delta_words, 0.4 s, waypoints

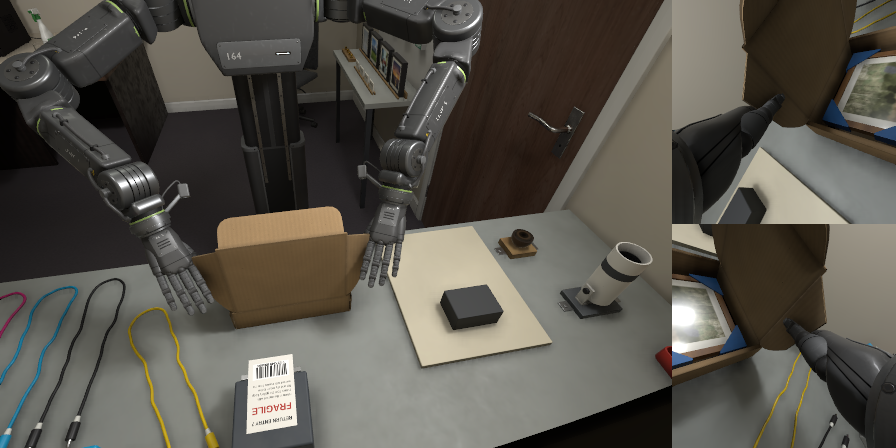R -278 520 398, -1 100 3, 64 3 -77, 25, tips 50 86 63, 22 121 81, 4 126 89, -14 122 81, -34 103 71. L 87 520 467, -1 100 4, 31 -3 95, 27, tips 50 -86 63, 22 -121 81, 3 -129 85, -15 -122 82, -34 -103 72. Base. Camera 650, 0 68 73, 100 0 0

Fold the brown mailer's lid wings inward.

R right 16 up 1 away 25 cw 20 close 6t494502499i501497503m500499500r500501499l500500500 L left 24 up 1 away 17 ccw 20 tipright 1 close 1t494497499i500501500m500500500r500500500 B500499500
